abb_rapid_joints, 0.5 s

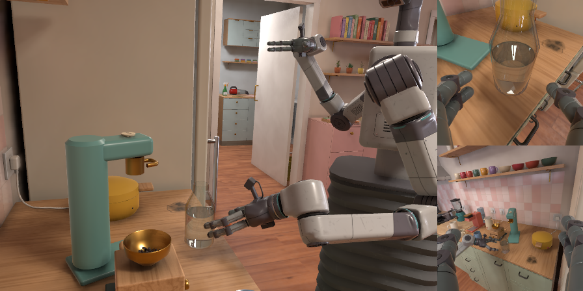R joints 36 41 -3 124 -71 63 -109, 383 -104 556, 25 97 -7, 97 -25 -6, 126, tips 0 -75 146, 12 74 147, -12 74 147. L joints -30 -6 48 120 -109 56 -153, 351 469 88, 88 -5 -47, -6 -100 0, 97, tips 0 57 146, 12 -57 147, -12 -57 147. Torso joints 393. Camera 20 1193 474, 43 -87 -23, -89 -45 4
T_ROB_R: MoveAbsJ [35.7,41.3,-3.4,124.1,-71.3,63.3,-108.9], vmax, fine, tool0;
T_ROB_R: g_MoveTo 126.1;
T_ROB_R: Set_thumb [0.0,-74.9,145.6];
T_ROB_R: Set_index [11.5,73.6,146.7];
T_ROB_R: Set_middle [-11.5,73.6,146.7];
T_ROB_L: MoveAbsJ [-30.0,-6.4,48.4,120.2,-109.4,56.0,-152.6], vmax, fine, tool0;
T_ROB_L: g_MoveTo 96.7;
T_ROB_L: Set_thumb [0.0,57.2,145.6];
T_ROB_L: Set_index [11.5,-56.6,146.6];
T_ROB_L: Set_middle [-11.5,-56.6,146.6];
Set_torso [392.8];

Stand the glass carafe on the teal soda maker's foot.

T_ROB_L: MoveAbsJ [-21.3,-3.4,43.0,113.4,-117.7,53.2,-149.4], vmax, fine, tool0;
T_ROB_L: g_MoveTo 83.6;
T_ROB_L: Set_thumb [0.0,52.2,145.6];
T_ROB_L: Set_index [11.5,-47.3,146.5];
T_ROB_L: Set_middle [-11.5,-47.3,146.5];
